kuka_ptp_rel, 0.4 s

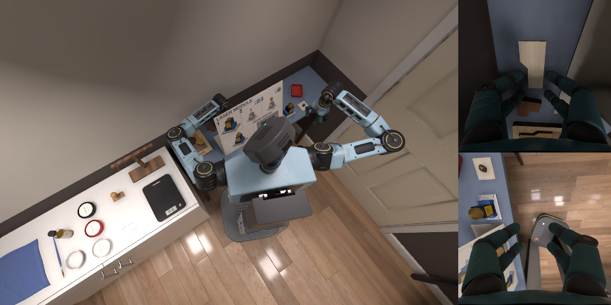R joints 55 96 -44 131 -81 96 16, 337 -354 204, 0 0 -100, -94 -35 0, 42, tips 19 -29 131, 19 29 131, -19 29 131, -19 -29 131. L joints 66 30 -81 87 -110 89 -97, 490 129 17, -3 6 -100, -88 -47 0, 32, tips 19 24 131, 19 -24 131, -19 -24 131, -19 24 131. Torso joints 679. Base. Camera -165 182 1206, 36 -6 -93, -17 -99 0

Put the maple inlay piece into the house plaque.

R: GRIP(41.8)
L: PTP_REL {A1 0.12, A2 0.04, A3 0.07, A4 0.12, A5 0.10, A6 0.16, A7 0.04}
L: GRIP(5.0)
L: SET_thumb({thumb_x 0.0, thumb_y -8.4, thumb_z 0.1})
L: SET_index({index_x 0.0, index_y 10.2, index_z -1.0})
L: SET_middle({middle_x 0.0, middle_y 11.2, middle_z -1.2})
L: SET_ring({ring_x 0.0, ring_y -11.2, ring_z -1.2})
